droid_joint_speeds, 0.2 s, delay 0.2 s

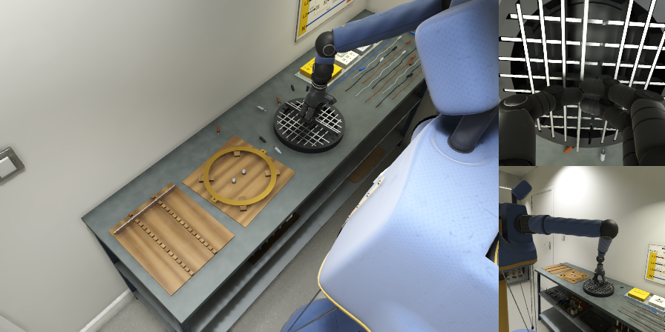R joints 93 71 -119 111 -63 -10 40, 612 -521 50, 5 -1 -100, 5 100 0, 0, tips 0 -11 159, 15 8 160, -15 8 162. Torso joints 795. Camera 45 555 1233, 40 -47 -79, -76 -65 0

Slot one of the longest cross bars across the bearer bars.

[-0.06, -0.02, -0.01, -0.03, 0.06, -0.02, -0.02, 1.00, 0.000, 0.000, 0.000, 0.000, 0.000, 0.000, 0.000, 0.000, 0.000, 0.000]
